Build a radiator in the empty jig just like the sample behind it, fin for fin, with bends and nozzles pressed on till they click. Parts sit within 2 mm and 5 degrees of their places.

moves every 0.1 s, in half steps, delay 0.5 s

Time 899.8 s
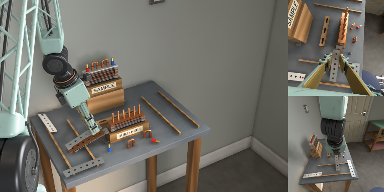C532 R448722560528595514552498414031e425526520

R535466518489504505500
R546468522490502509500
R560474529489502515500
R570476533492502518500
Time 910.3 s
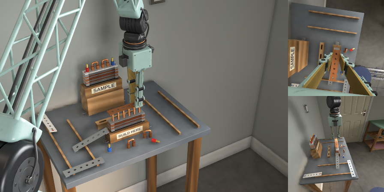C532 R491709581500600500551500414031e470529516

R502500500501500498500
R500500500
hold
R500500500500500500513
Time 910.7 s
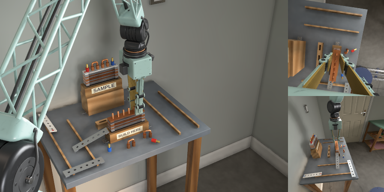C532 R491717580500600500551500414031e471534519

hold
hold
hold
R500498500
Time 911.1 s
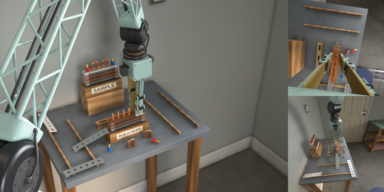C532 R491717580500600501551500414031e471533519

R500484500500500498500
R495470497
R469464483496502493500
R443472467492504485500
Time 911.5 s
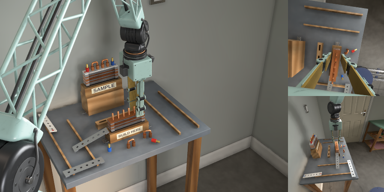C532 R491717580500600500551500414045e471533519

R422486459493506479500
R419498456492506475500
R424506457496506476500
R429510462501504477500
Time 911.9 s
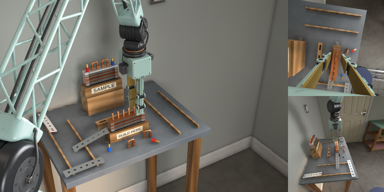C532 R490712580501600500550500414045e468529517

R435510462503502479500
R443514467504502483500
R452514472507500488500
R457516475511500493500
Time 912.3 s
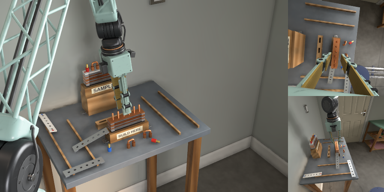C532 R474710571516599496546490412045e449524517

R455516474511500495500
R457520477510498498500
R465524482509498502500
R469528483507498504500
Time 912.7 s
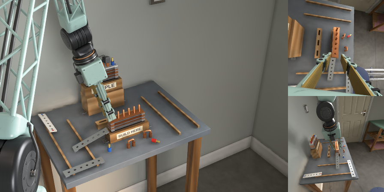C532 R461712564530596501543487410045e433523518

R471528480508498506500
R472530484508498508500
R481534490506498509500
R493536496504498507500
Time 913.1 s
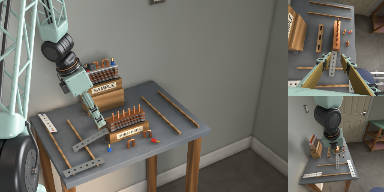C532 R452716559533594509544494410045e425524518

R500528500
R500514502501500504500
hold
R502500500
